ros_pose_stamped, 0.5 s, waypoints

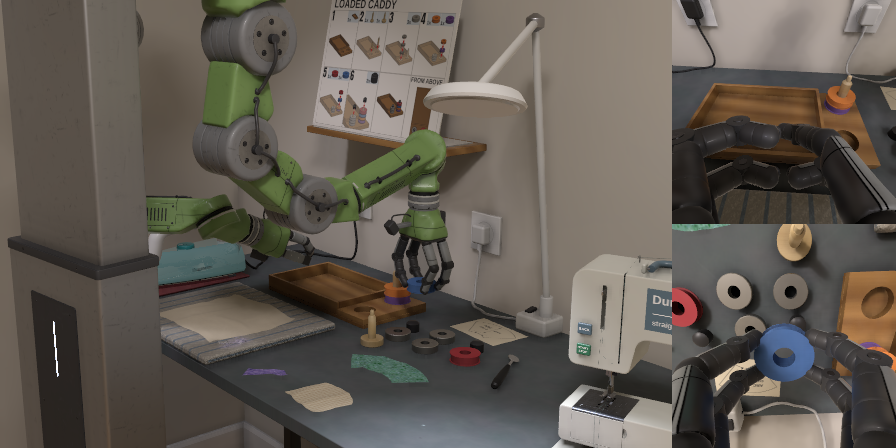R 486 -218 106, 1 1 -100, 14 99 1, 37, tips 19 -26 146, 18 27 146, -18 25 145, -18 -25 146. L 428 39 129, 89 -8 -44, -9 -100 0, 0, tips 0 0 147, 18 -11 108, -18 -11 108, -18 11 108. Base. Camera -906 -1354 665, 69 68 -24, 70 -71 0
right_pose: {position: {x: 0.4864, y: -0.2184, z: 0.1060}, orientation: {x: 0.071, y: 0.997, z: 0.006, w: 0.004}}
right_gripper: {position: 0.0369}
right_thumb: {thumb_x: 0.0187, thumb_y: -0.0261, thumb_z: 0.1459}
right_index: {index_x: 0.0184, index_y: 0.0268, index_z: 0.1458}
right_middle: {middle_x: -0.0184, middle_y: 0.0255, middle_z: 0.1454}
right_ring: {ring_x: -0.0184, ring_y: -0.0255, ring_z: 0.1458}
left_pose: {position: {x: 0.4280, y: 0.0393, z: 0.1289}, orientation: {x: 0.848, y: -0.038, z: 0.528, w: 0.022}}
left_gripper: {position: 0.0000}
left_thumb: {thumb_x: -0.0001, thumb_y: 0.0000, thumb_z: 0.1469}
left_index: {index_x: 0.0184, index_y: -0.0112, index_z: 0.1080}
left_middle: {middle_x: -0.0184, middle_y: -0.0113, middle_z: 0.1082}
left_ring: {ring_x: -0.0184, ring_y: 0.0113, ring_z: 0.1084}
base: {forward: 0.0000, left: 0.0000, turn_left: 0.000}

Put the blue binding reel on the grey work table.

right_pose: {position: {x: 0.3933, y: -0.3713, z: 0.0556}, orientation: {x: 0.071, y: 0.997, z: 0.002, w: 0.002}}
right_gripper: {position: 0.0222}
right_thumb: {thumb_x: 0.0184, thumb_y: -0.0124, thumb_z: 0.1418}
right_index: {index_x: 0.0184, index_y: 0.0061, index_z: 0.1390}
right_middle: {middle_x: -0.0184, middle_y: 0.0069, middle_z: 0.1388}
right_ring: {ring_x: -0.0184, ring_y: -0.0056, ring_z: 0.1389}
left_pose: {position: {x: 0.4278, y: 0.0391, z: 0.1291}, orientation: {x: 0.848, y: -0.037, z: 0.529, w: 0.022}}
left_thumb: {thumb_x: -0.0002, thumb_y: 0.0010, thumb_z: 0.1471}
left_index: {index_x: 0.0184, index_y: -0.0111, index_z: 0.1079}
left_middle: {middle_x: -0.0184, middle_y: -0.0115, middle_z: 0.1085}
left_ring: {ring_x: -0.0184, ring_y: 0.0116, ring_z: 0.1085}
base: {forward: -0.0001, left: 0.0000, turn_left: 0.000}
